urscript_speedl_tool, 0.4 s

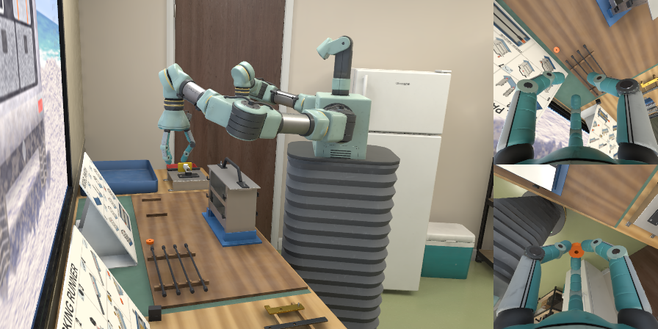R -13 284 1750, 0 100 0, -20 0 98, 19, tips 0 -16 146, 16 9 146, -16 9 146. L -212 299 1285, 0 100 0, 99 0 15, 41, tips 0 29 147, 24 -14 147, -25 -14 147. Base. Camera 611, 1 23 97, 100 -4 0

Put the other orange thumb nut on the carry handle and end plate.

speedl(in_tool([0.000, 0.000, 0.000, 0.00, 0.00, 0.00]), a=5) # right
rq_move(247) # right
set_thumb([0.000, 0.000, 0.000]) # right
set_index([0.000, 0.000, 0.000]) # right
set_middle([0.000, 0.000, 0.000]) # right
speedl(in_tool([0.000, 0.000, 0.000, 0.00, 0.00, 0.00]), a=5) # left
rq_move(181) # left
set_thumb([0.000, 0.000, 0.000]) # left
set_index([0.000, 0.000, 0.000]) # left
set_middle([0.000, 0.000, 0.000]) # left
set_base([0.000, 0.015, -0.230])
